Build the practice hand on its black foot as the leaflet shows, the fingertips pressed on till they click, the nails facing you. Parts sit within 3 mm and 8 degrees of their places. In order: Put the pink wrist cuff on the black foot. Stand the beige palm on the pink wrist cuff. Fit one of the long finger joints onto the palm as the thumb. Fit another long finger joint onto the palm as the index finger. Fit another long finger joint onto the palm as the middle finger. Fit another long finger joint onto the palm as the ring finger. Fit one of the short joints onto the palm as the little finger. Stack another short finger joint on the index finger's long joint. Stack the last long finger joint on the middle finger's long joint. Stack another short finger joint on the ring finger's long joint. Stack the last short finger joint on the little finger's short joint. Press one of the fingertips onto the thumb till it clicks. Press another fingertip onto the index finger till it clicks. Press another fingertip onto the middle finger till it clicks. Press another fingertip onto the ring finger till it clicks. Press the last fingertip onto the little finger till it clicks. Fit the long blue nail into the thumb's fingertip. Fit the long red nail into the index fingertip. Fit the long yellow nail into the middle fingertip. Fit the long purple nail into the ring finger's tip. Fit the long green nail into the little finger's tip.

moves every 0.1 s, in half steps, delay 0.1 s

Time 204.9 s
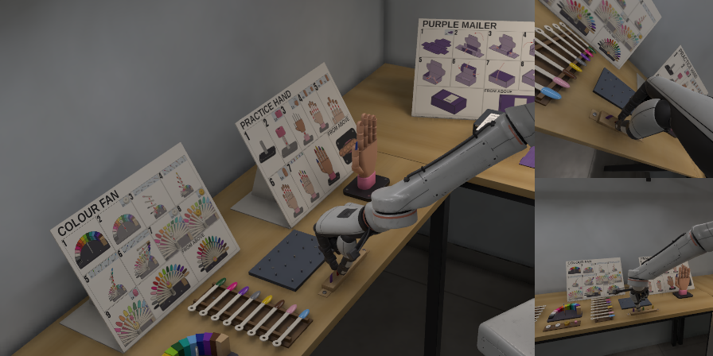C531 R526792633502598522428487568000t522556677i523577678m509562605r486557594l470556584e641681600

Rm500500495r500500496l501501496
R502500502m500500495r500500496l501501496
Rm500500496r500500496
Rm500500496r500501496l500500497
Rm500500496r500501496l500500497
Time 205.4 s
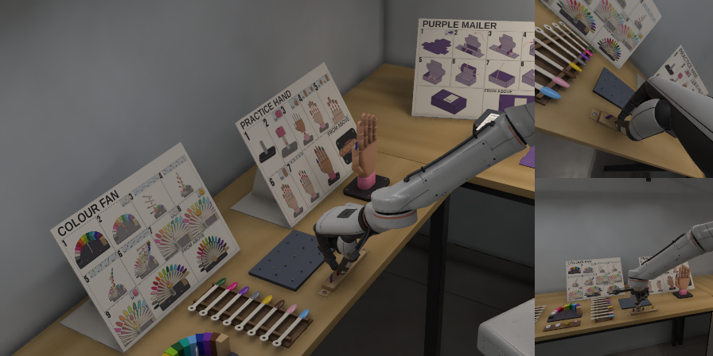C531 R526792634502598522428487568000t522557676i524576677m509562597r486557587l470557578e641681600

hold
R502492500m500500496r499501496l500501497
R502478500m500500496l500501497
R503456505
R504436513m500501497r500502498l500501498
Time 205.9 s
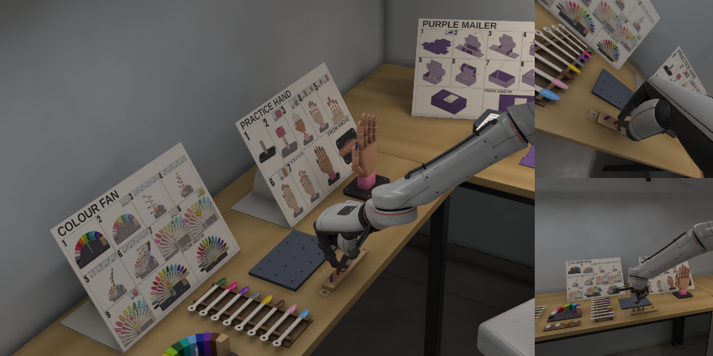C531 R526788634502598522428486568000t522557676i524576677m509562591r486558581l469558573e643680600

R510424530
R513416548500502500500
R517420563m500501499r499502499
R519426574500502500500
R522432580
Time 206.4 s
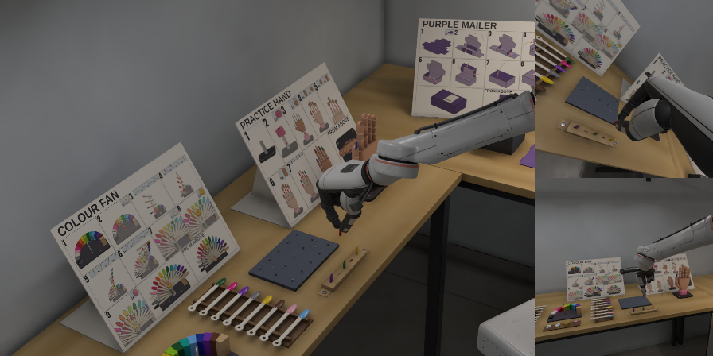C531 R529769646502598521428487569000t522557676i524576677m509564589r486560580l469559572e652680600

R524436584500502502500
R523442586
R525448589502502500500
R525452591502504500500
R524454593
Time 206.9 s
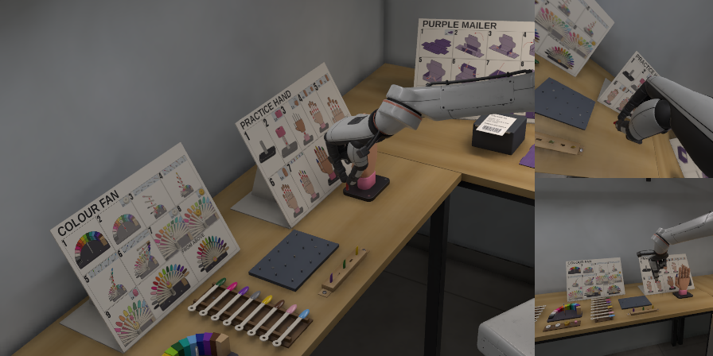C531 R535753669502598520429487570000t522557676i524576677m509564589r485561580l469559572e656680599

R526456595
R528458597504502503500
R526462597
R526466595502502500500
R526470597502502500500
